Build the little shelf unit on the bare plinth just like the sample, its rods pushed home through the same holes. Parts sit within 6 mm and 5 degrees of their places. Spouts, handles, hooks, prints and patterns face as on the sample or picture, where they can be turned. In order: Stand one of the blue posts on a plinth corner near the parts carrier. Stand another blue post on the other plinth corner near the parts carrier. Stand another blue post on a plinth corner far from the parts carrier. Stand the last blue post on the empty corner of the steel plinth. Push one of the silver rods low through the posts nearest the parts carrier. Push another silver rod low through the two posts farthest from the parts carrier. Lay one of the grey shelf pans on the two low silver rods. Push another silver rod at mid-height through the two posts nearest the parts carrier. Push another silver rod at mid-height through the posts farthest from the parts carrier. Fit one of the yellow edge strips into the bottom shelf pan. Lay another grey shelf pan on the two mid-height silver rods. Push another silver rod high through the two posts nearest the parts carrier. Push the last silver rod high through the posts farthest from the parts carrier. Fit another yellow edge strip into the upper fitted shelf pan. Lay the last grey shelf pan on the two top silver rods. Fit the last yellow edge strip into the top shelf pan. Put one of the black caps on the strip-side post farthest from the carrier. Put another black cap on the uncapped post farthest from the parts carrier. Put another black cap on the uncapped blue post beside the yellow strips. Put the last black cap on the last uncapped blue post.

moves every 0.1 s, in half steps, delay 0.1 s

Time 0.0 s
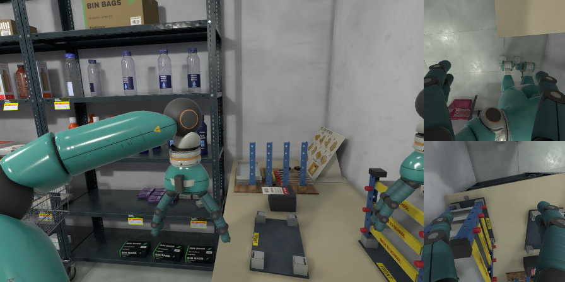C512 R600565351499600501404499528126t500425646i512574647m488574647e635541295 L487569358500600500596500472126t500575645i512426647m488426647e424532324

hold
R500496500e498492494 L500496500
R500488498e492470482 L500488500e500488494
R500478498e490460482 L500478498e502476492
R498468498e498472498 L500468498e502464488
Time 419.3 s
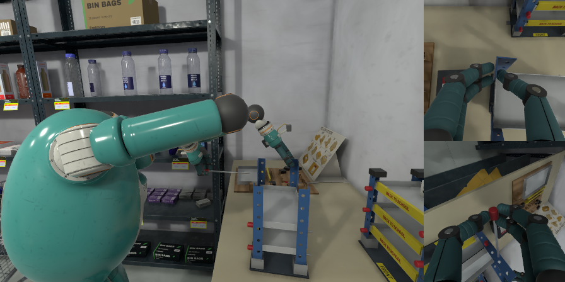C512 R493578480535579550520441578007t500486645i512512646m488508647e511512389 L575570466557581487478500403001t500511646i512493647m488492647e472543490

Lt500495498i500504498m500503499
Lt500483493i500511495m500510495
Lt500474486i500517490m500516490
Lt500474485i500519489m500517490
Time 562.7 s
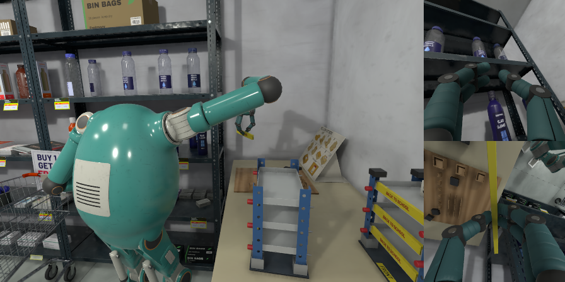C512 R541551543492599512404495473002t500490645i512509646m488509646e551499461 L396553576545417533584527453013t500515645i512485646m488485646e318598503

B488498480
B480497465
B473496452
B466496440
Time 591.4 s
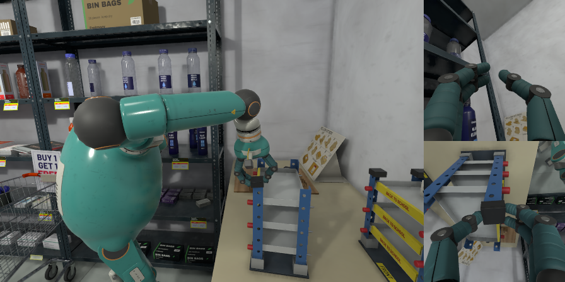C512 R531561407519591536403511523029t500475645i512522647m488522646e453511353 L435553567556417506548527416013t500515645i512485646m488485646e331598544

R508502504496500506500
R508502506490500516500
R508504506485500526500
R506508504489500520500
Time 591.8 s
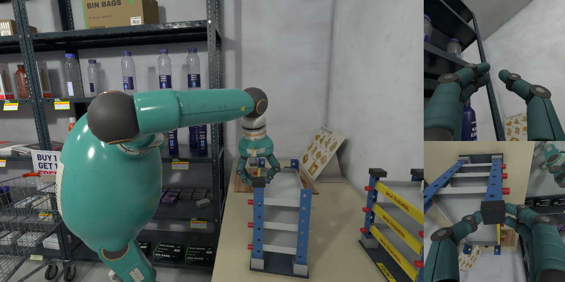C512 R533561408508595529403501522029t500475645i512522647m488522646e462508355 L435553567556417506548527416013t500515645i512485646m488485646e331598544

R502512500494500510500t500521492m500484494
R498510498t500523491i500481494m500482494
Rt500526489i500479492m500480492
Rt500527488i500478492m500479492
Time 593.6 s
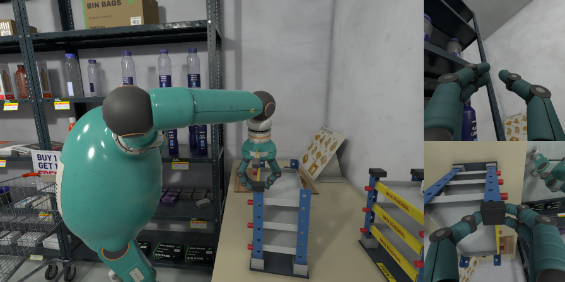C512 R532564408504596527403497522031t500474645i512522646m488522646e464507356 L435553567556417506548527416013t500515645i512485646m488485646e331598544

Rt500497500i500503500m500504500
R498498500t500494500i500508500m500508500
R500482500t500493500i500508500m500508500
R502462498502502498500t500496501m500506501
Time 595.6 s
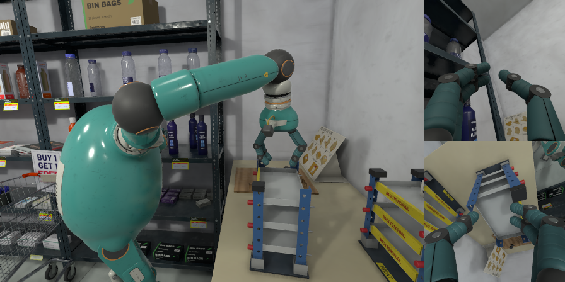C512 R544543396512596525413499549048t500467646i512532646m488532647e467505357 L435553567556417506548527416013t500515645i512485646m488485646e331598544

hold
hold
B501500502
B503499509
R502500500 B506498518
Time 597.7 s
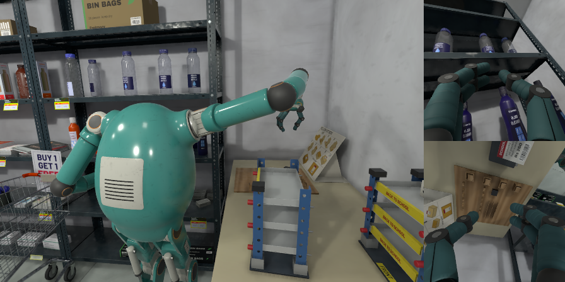C512 R589544533492596526403498475048t500467646i512532646m488532647e563505456 L392553581537417543592527473013t500515645i512485646m488485646e333598491

B519495563
B517496557
B515496550
B513496543
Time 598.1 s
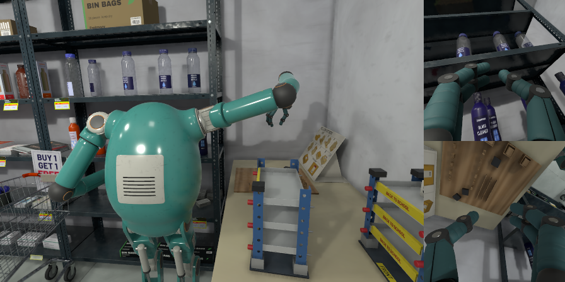C512 R584544568487596524409498458048t500467646i512532646m488532647e571505487 L381553579528417549596527490013t500515645i512485646m488485646e339598480

B510497534
B508498524
B505499515
hold
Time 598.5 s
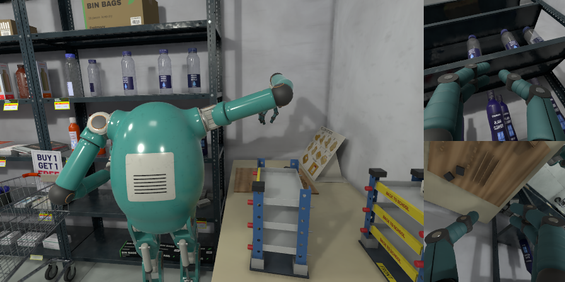C512 R578544586485596523414498449048t500467646i512532646m488532647e574505501 L376553578524417551596527499013t500515645i512485646m488485646e343598476

hold
hold
R506514506500506500500 B500500501
R514530516500512500500
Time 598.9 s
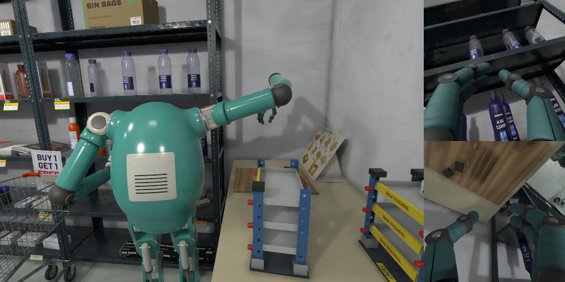C512 R578544586485596523414499449048t500467646i512532646m488532647e574505501 L375553577523417551596527500013t500515645i512485646m488485646e343598476

R525550525500522500500
R535564533500530500500
R539574537500534500500
R541580539500534500500
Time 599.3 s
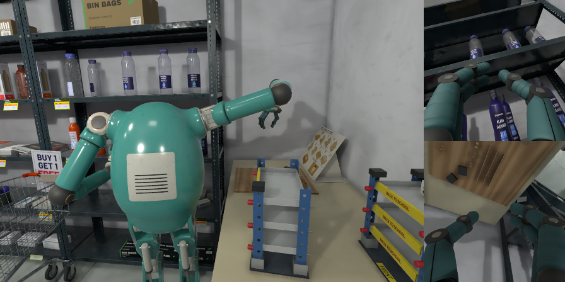C512 R584555593489596525406498465048t500467646i512532646m488532647e574505506 L375553577523417551596527500013t500515645i512485646m488485646e343598476

R543582539500536500500
R545580537500536500500
R545578535500538500500
R547578535500538500500
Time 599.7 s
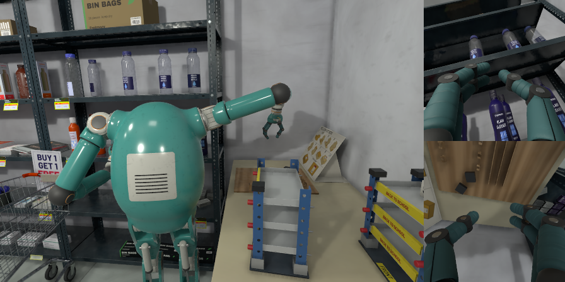C512 R593573601495596527400497492048t500467646i512532646m488532647e576505516 L375553578523417551596527500013t500515645i512485646m488485646e343598476

R549578533500538498500
R551580531500538498500
R551580531500538500500
R551578533500538500500
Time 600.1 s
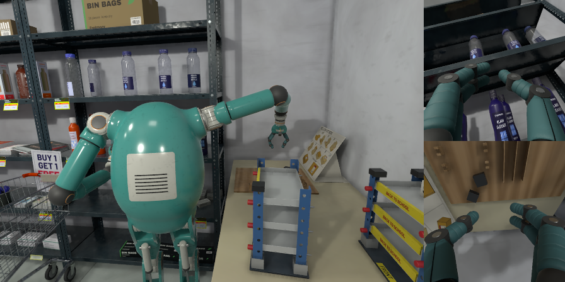C512 R604591609503596526402497520048t500467646i512532646m488532647e577509529 L375553577523417551596527500013t500515645i512485646m488485646e343598476

R551576533500536498500
R551576533500536498500
R549574529500536500500
R543566527500532500500e486552570
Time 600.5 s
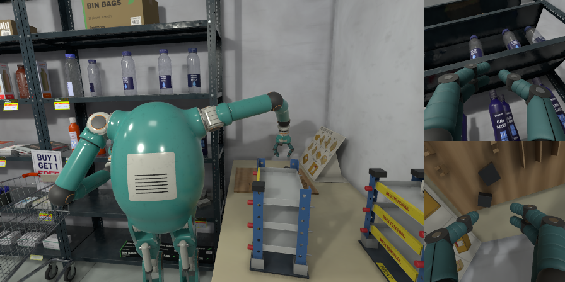C512 R615608616509597524412497547048t500467646i512532646m488532647e575519546 L375553578523417551596527500013t500515645i512485646m488485646e343598476

R533550521500524498500e485544554
R520530515502516498500e491532534
R512514506
hold
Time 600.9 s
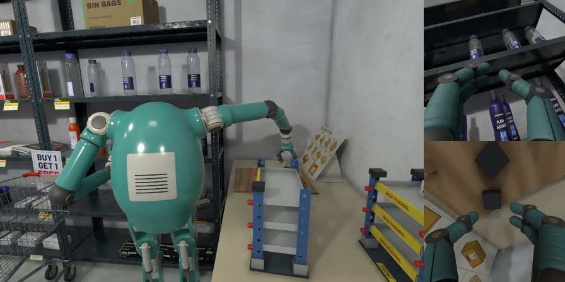C512 R621617620513596523420497560048t500467646i512532646m488532647e573526554 L375552578523417551596527500013t500515645i512485646m488485646e343598476

hold
hold
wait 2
R502498498
hold
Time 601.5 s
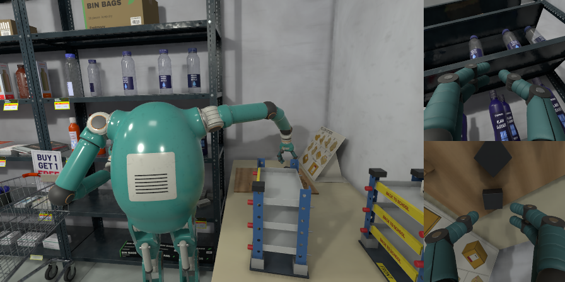C512 R621618620514596523420497560048t500467646i512532646m488532647e573526554 L375553577523417551596527500013t500515645i512485646m488485646e343598476

hold
hold
R498514500
R496526498498502500500
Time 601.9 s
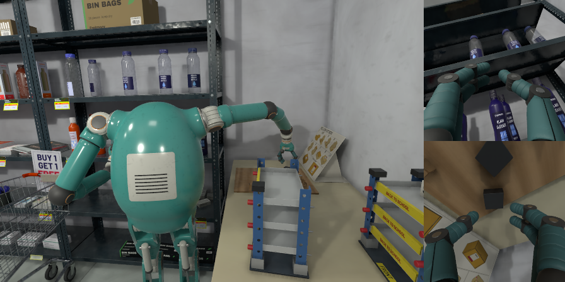C512 R621618620513596523420497560048t500467646i512532646m488532647e573526554 L375553577523417551596527500013t500515645i512485646m488485646e343598476

R496534498
R498532500
R498530500
R500524500
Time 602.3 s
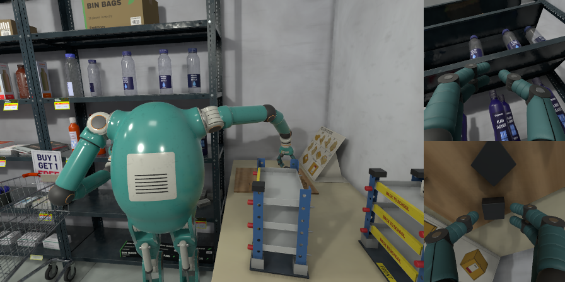C512 R621625619514597522421497561048t500467646i512532646m488532647e572530555 L375553578523417551596527500013t500515645i512485646m488485646e343598476

R500514500
hold
R500502500
Ri500501501
Rt500505500i500497501m500496500
Ri500496501m500495500
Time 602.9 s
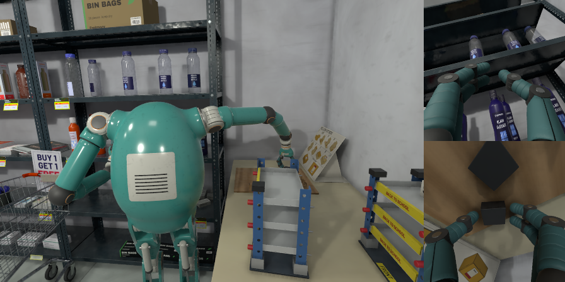C512 R621627619513597522421497561047t500467646i512532646m488531647e572532556 L375553577523417551596527500013t500515645i512485646m488485646e343598476

Rt500505500m500495500
Rt500505500i500495500m500495500
Rt500505500i500495500m500495500
Rt500505500i500495500m500495500
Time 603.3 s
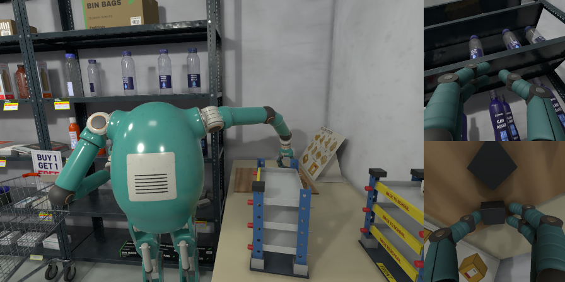C512 R620627619513597522421497561036t500474646i512530647m488525647e572532556 L375553577523417551596527500013t500515645i512485646m488485646e343598476

Rt500505500i500495500m500495500
Rt500500499i500495500m500500499
Ri500494500
Rt500499500
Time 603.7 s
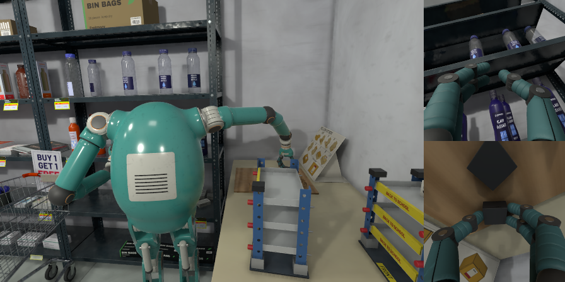C512 R620627619513597522421497561034t500475645i512527647m488525647e572532556 L375553577523417551596527500013t500515645i512485646m488485646e343598476

Ri500494500
Rm500501500
Ri500494500
Ri500494500
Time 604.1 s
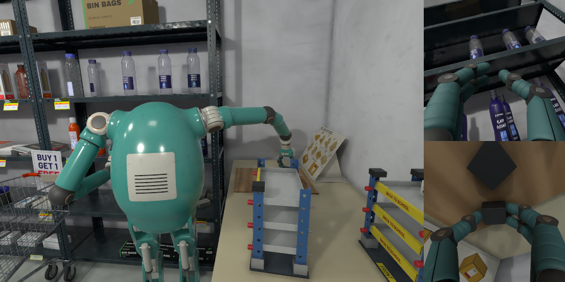C512 R620627620513597522421497561034t500474646i512525647m488526646e572532556 L375553577523417551596527500013t500515645i512485646m488485646e343598476

Rt500511497i500491498m500493499
Rt500522492i500484494m500485496
Rt500529487i500478491m500479493
Ri500478491
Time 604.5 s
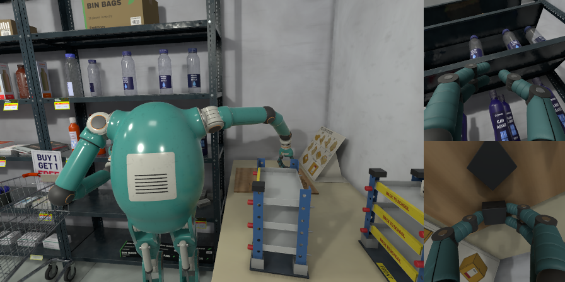C512 R620627619513597522421497561029t500477645i512523647m488524646e572532556 L375553578523417551596527500013t500515645i512485646m488485646e343598476

Ri500477492m500479493
hold
hold
R500492498
R500480498
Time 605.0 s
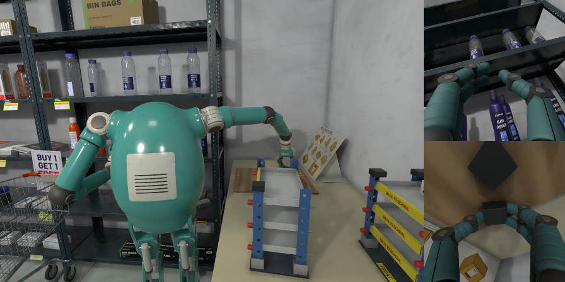C512 R620627619513597522421497561029t500478645i512523646m488524646e572532556 L375553577523417551596527500013t500515645i512485646m488485646e343598476

R502466500t500524490i500478493m500481494
R500460500t500518494i500483495m500485496
R500466500
R500476500t500519493
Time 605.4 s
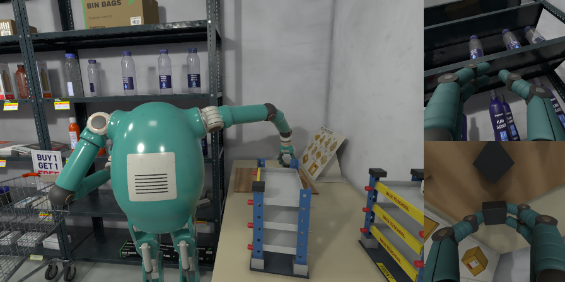C512 R621619619514597522421497561029t500477645i512523647m488524646e573526553 L375553577523417551596527500013t500515645i512485646m488485646e343598476

R500488500
hold
hold
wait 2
R490484494500494500500
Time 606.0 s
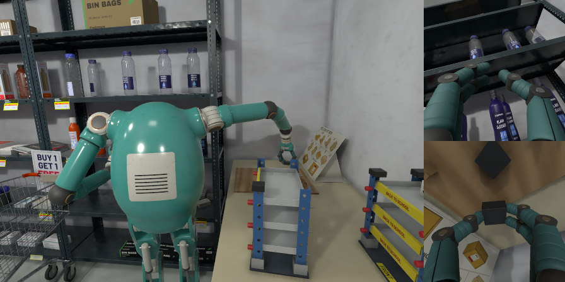C512 R621617619514597522421497561029t500477645i512523647m488524646e573525553 L375553577523417551596527500013t500515645i512485646m488485646e343598476

R480466487500486500500
R469442475500478500500
R461426467500470500500
R455414465500466502500t500521492i500482494m500484495
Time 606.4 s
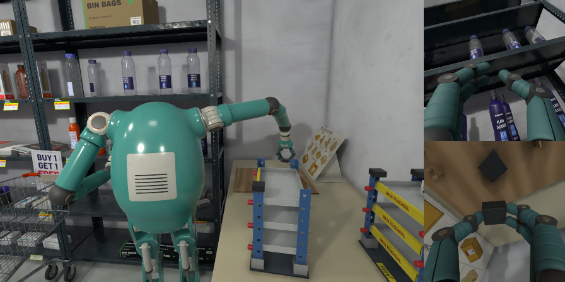C512 R616608615511597523414498550029t500477645i512523647m488524646e576515542 L375553578523417551596527500013t500515645i512485646m488485646e343598476

R451412463500466502500t500523490i500480493m500482494
R451412463500466502500t500526489i500478492m500480493
R451410463500464500500t500527488i500477491
R451410463500464500500m500479492e498486428
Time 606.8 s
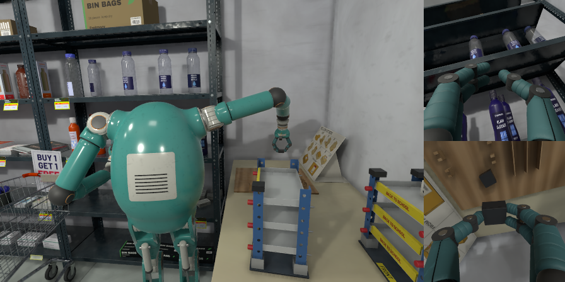C512 R607591608505596526405497530029t500477645i512523647m488524646e577508528 L375553577523417551596527500013t500515645i512485646m488485646e343598476

R451412463498464502500
R451412463498464502500
R453412463500464502500
R453410465500466502500
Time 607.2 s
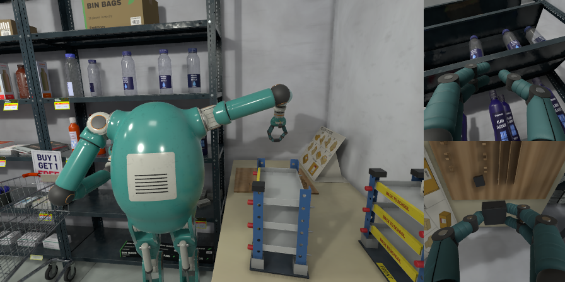C512 R595569599498596526400498500029t500477645i512523646m488523646e575505510 L375553577523417551596527500013t500515645i512485646m488485646e343598476

R451410465500466502500
R453414465498466502500
R457420467498468502500
R467440475500474500500
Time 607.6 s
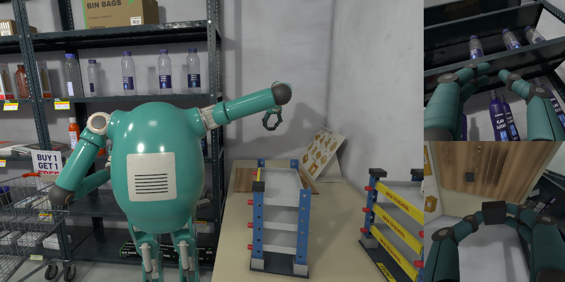C512 R585550591491596525403497475029t500477645i512523646m488523646e574505503 L375553577523417551596527500013t500515645i512485646m488485646e343598476

R480460485500484500500e500506494
R490480494500492502500t500524490i500479493m500481494e502508502
Rt500519493i500483495m500486496
hold
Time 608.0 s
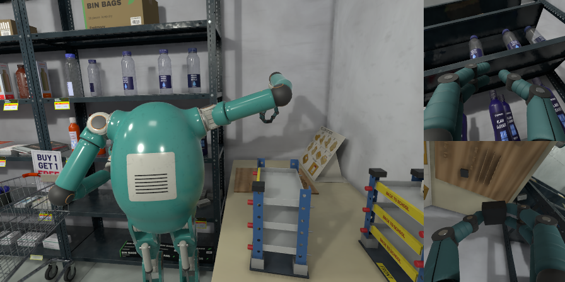C512 R581542588488596524407497464029t500477645i512523647m488523646e574506503 L375553577523417551596527500013t500515645i512485646m488485646e343598476

hold
Rm500485495
hold
hold
R500502500
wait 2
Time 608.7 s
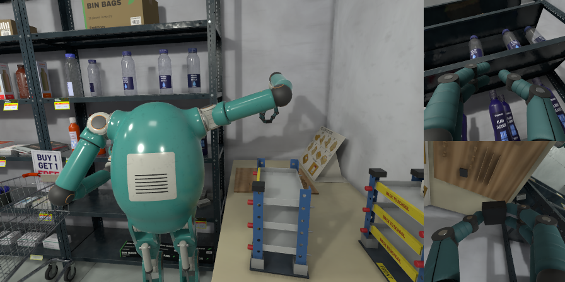C512 R581542588488596524407497464029t500477645i512523647m488524646e574506503 L375553578523417551596527500013t500515645i512485646m488485646e343598476

hold
B499500497
B496501490
B492503480
B487505469
